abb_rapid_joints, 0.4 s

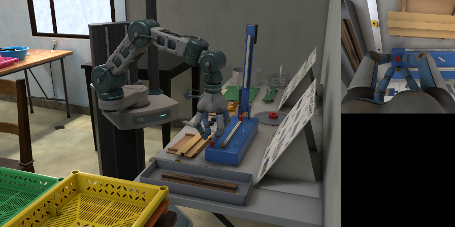R joints 54 -84 38 76 0 66 -54, 558 101 105, 0 0 -100, 10 99 0, 34, tips 0 -27 158, 26 0 158, 0 26 157, -27 0 157. Torso joints 532. Base. Camera 1571 -578 613, -84 43 -33, 46 89 -2
MoveAbsJ [53.8,-84.3,37.6,76.2,-0.1,66.4,-53.6], vmax, fine, tool0;
g_MoveTo 33.8;
Set_thumb [0.0,-26.6,157.8];
Set_index [26.5,0.0,157.7];
Set_middle [0.0,26.2,157.1];
Set_ring [-26.7,0.0,157.2];
Set_torso [532.1];
Set_base [0.0,0.0,0.0];

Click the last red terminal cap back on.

MoveAbsJ [54.2,-84.7,39.5,77.6,0.0,63.2,-53.6], vmax, fine, tool0;
g_MoveTo 33.6;
Set_thumb [0.0,-26.5,157.8];
Set_index [26.4,0.0,157.7];
Set_middle [0.0,26.1,157.1];
Set_ring [-26.8,0.0,156.8];
Set_base [0.2,0.0,0.0];
